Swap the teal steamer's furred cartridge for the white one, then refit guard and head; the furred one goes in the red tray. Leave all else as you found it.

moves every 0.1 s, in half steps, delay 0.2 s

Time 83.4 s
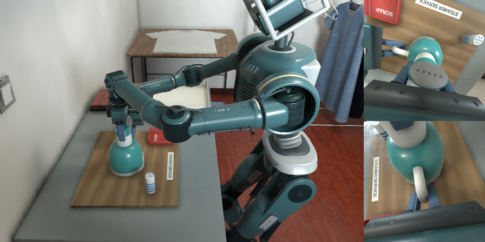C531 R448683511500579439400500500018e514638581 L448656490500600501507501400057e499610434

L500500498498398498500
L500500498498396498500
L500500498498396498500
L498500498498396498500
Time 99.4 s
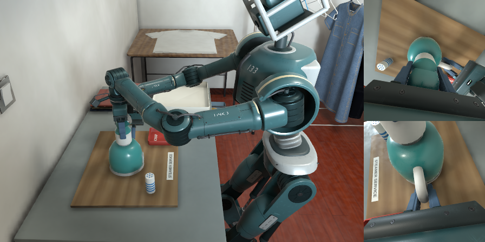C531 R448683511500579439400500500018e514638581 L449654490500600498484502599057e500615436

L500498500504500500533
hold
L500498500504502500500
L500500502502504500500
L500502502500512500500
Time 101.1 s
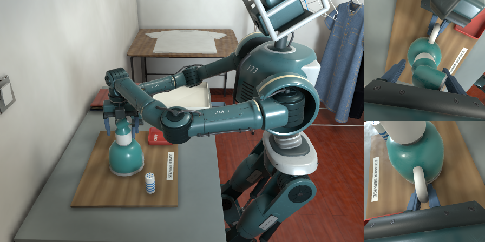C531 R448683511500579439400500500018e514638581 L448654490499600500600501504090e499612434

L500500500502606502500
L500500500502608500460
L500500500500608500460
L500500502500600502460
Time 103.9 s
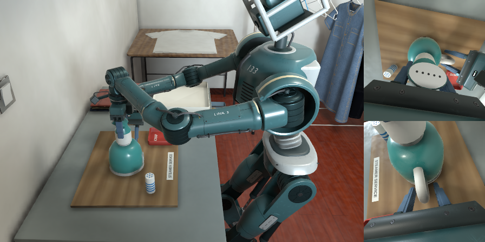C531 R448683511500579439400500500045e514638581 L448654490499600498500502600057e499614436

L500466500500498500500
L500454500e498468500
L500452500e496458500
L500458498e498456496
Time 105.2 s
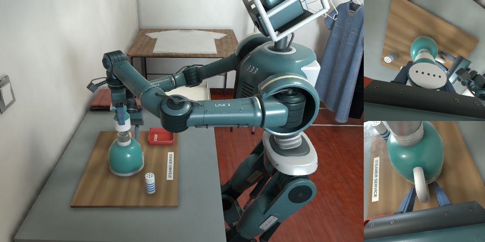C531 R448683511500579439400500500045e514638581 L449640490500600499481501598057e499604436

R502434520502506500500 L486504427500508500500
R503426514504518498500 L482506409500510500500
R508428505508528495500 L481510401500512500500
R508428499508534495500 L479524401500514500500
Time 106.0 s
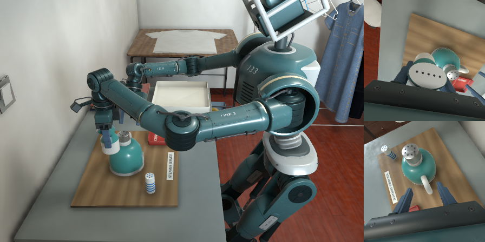C531 R450659514488583445403502525060e514628591 L442645460500600500495500600057e503607417

R504468476510536495505 L499600488
R504476472510536495500 L500598498
R503482470509536493504 L500590502
R503486466507536493500 L500570502
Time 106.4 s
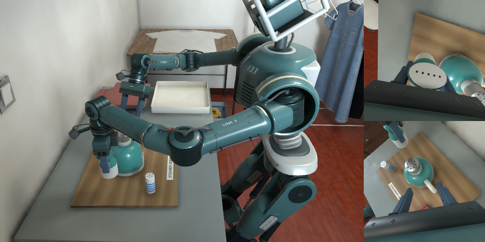C531 R451649510478587455413503550064e511622589 L441665453501600500497500600057e505615413

R503488462508536495500 L500550500
R502490460510536495500 L500534500
R503492462510536495504 L500524500
R503492464508534495500 L500512500
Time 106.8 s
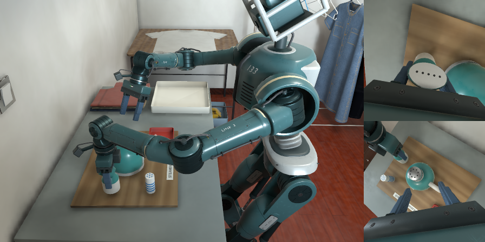C531 R452646503471590467429503571068e506618581 L441680453500600500497500600057e506622415

R503492468508530495500 L500504500500500500525
R504496476506522495500
R501498484504514498500
R499498494
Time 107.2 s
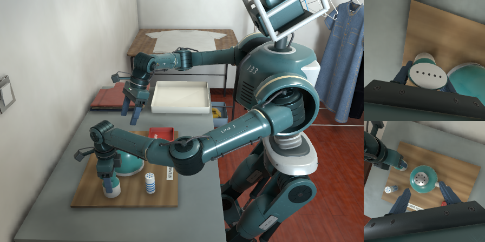C531 R453644495468593481449500586072e503614570 L441684453500600499497501600063e506623415

hold
hold
R500510498
R495520494
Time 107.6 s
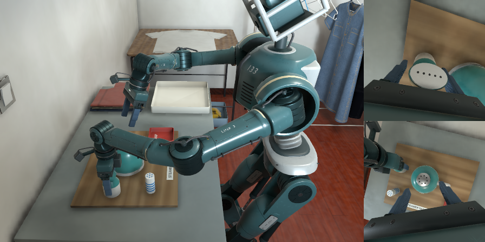C531 R453643493468593484454499589072e502613566 L441684453500600500497500600082e506623415

R491536491
R487548489500500500495
R485552489
R485548491500500500493
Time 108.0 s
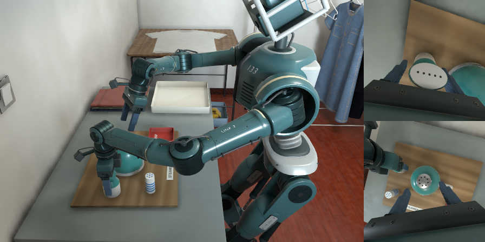C531 R451649492468593484454499589072e502615566 L441684453500600500497500600082e506623415

R488536495
R492524497
R496512498
hold
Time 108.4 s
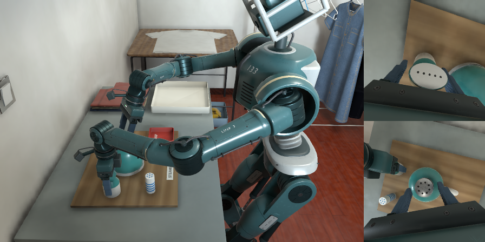C531 R448658490468593484454499589064e503619563 L441684453500600500497500600082e506623415

hold
R500500500500500500460
R500500500500500500460
R500502500500500500460
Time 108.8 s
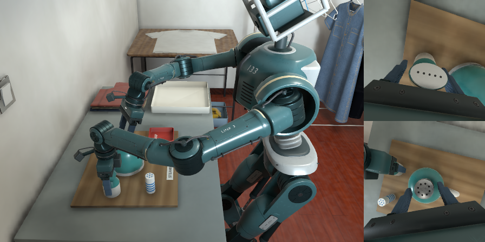C531 R448659490468593484454499589063e503619563 L441684453500600500497500600082e506623415

R500502500500500500460
R500502500500500500490
R500502500500500500490
R500502500500500500490
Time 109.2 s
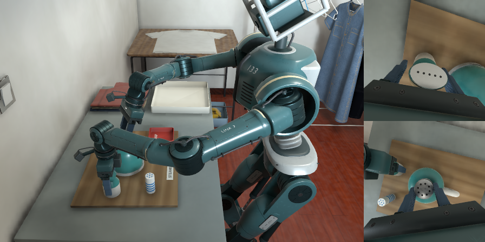C531 R448659490468593484454499589043e503619563 L441684453500600500497500600082e506623415

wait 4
R500488500 L500488500
R500474500 L500474500
R504454502 L500448500
R514446505 L500428500
R540464519 L500410500
R571492532 L506406499500500502496
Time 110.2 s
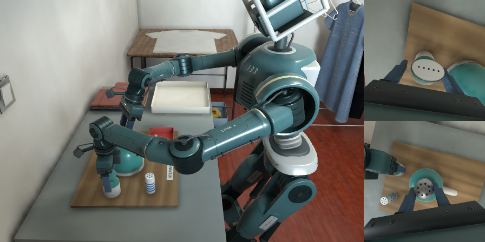C531 R449654490468593484454499589043e502617563 L441678453500600500497500600082e506621414

R590514540500498498500e518530567 L534426501501504508500
R596524542e524538564 L566454500499506516495
R590546536500498498500e527542558 L590484498500508520500
R575570532 L596502500502510522496
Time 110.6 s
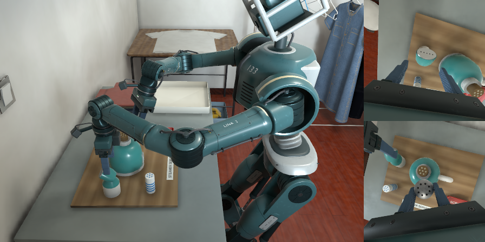C531 R461650496468593484454500589043e504618573 L444660453497600500498500600078e507614409

R550592520 L598510499502510522500
R525604510 L598510499502508520496
R510606503 L592508500502508518500
R502600502 L580508501502508518500
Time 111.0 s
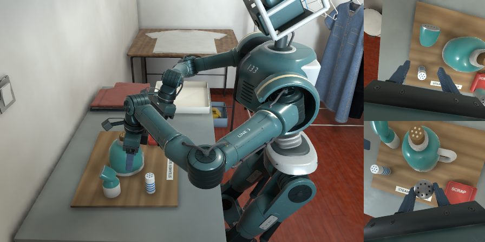C531 R477664502468593483453500588043e510628583 L463659453481598501504500600069e518615392

R500580500 L558506501501506512500
R500558500 L536504501501504506500
R500538500 L516502501500502502500
R500526500
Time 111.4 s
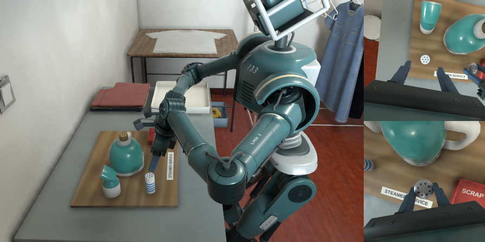C531 R478684503469594484453500588043e514637584 L479660453468595503510500600065e529617383

R500514500
R500504500498500500523
hold
R500500500500500500500
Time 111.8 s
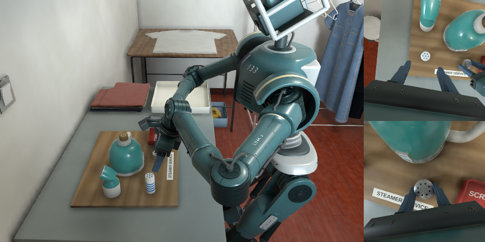C531 R478691503469594483453500588043e516640584 L481660453467594503510500599065e530617382

hold
hold
hold
hold
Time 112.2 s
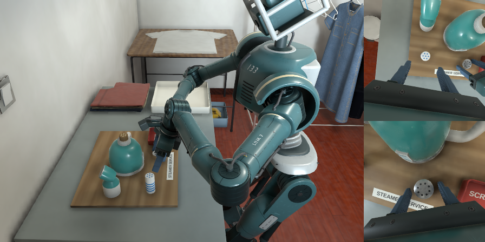C531 R478691503469593483453500588066e516640584 L481660453468595503510500599065e530617382

hold
R500488500 L496510502
R500474500 L490522503
R500452500 L482540504
R500434500 L476552506500500502492
R500416500 L478558506
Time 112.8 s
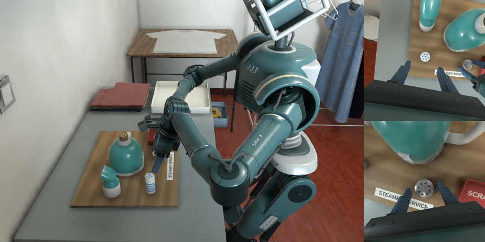C531 R478688503469593483453500588066e516639584 L480662453468595503510500599065e529618383

R500404500 L480552504500500500491
R496400498 L486540501
R490402497 L490528501502500500460
R475408490 L494514501502500502460
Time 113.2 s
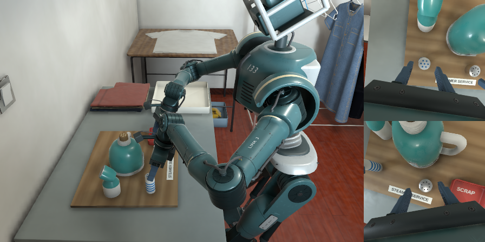C531 R478671503469593483453500588066e512632584 L475673454467594503510500599055e528623385

R458418482500500500497 L498506500500500500460
R437438471502500498500 L500502500500500500463
R423458467502502498500
R421476467
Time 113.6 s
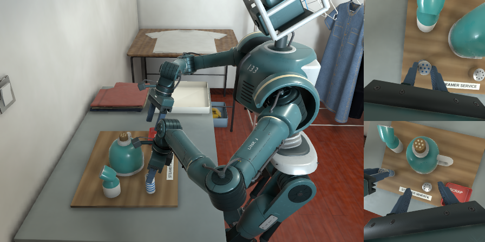C531 R473652501469593483453500588066e507622580 L474677454467594504510500599031e528624385

R427486472500502500500
R446494481
R467498487
R483500493
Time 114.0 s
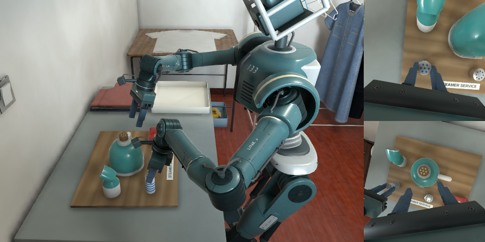C531 R457645494470594484454500589063e503615568 L474677454467594504510500599031e528624385

hold
hold
hold
R498510500
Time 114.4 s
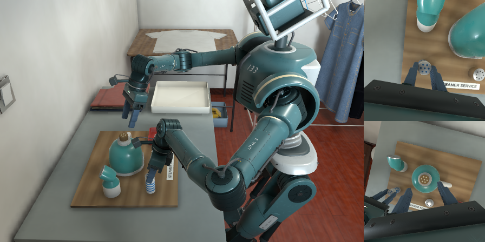C531 R453645492470594484454500589063e502614565 L474677454467594504510500599031e528624385

R494520497
R490534495
R485544493500500500492
R485548493
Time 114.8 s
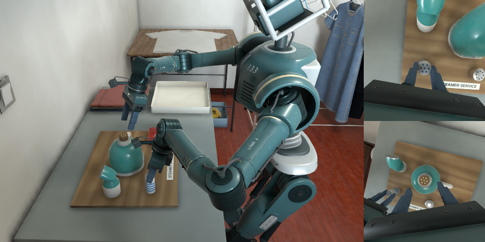C531 R452647492470594484454500589063e502615565 L474677454467594504510500599031e528624385

R485546493500500500492
R489536493
R492524495
R496512498
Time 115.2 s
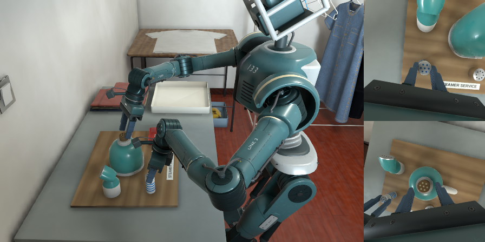C531 R449657491470594484454500589052e503618563 L474677454467594504510500599031e528624385

hold
hold
R500500500500500500460
R500500500500500500460
R500500500500500500460
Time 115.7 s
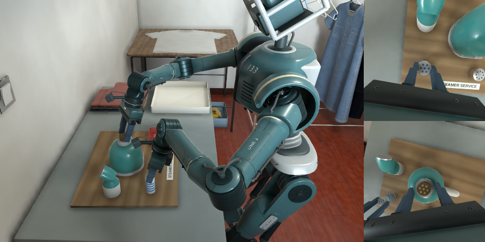C531 R448659490470594484454500589052e503620562 L474677454467594504510500599031e528624385

R500500500500500500460
R500500500500500500467
hold
hold
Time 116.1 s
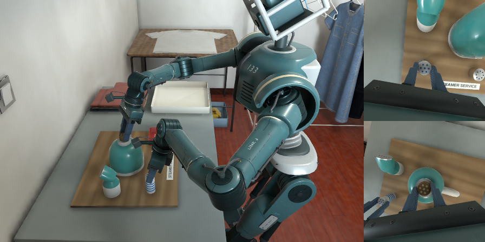C531 R448659490470594484454500589031e503620562 L474677454467594504510500599031e528624385

hold
R500488500 L500488500
R500472500 L500472500
R500450500 L498442500
R500434500 L498418500
R502428504 L500402502
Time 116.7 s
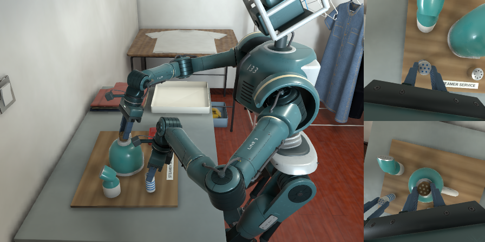C531 R448657490470594484454500589031e503619562 L474675454467594504510500599031e528623385

R509434511500502500500 L498396502
R528460542500506500500 L489396513
R546486570500512500500 L476402528498502500500
R556504589500516500500 L459424554498510500500
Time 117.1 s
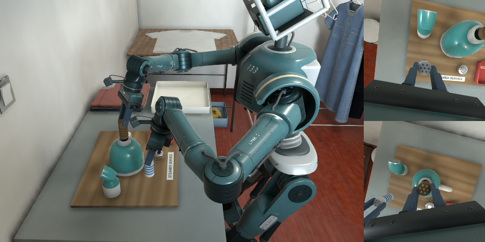C531 R449643491470594484454500589031e502612562 L474655454467594504510499599031e526616385

R560510593500516498500 L444450573500516500500
R562510593502516498500 L437478582500520500500
R562512593502516498500 L433494584500518500500
R560522591500516498500 L433500586500518502500
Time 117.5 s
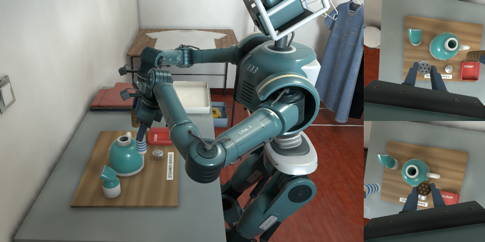C531 R460641508468594487463500593031e505614580 L466639465468595505517500599031e514610396

R558538587500516498500 L437504584500516502500
R551560574500514500500 L448512567500514502500
R539580557500510500500 L462520546500510502500
R525590534 L480528524
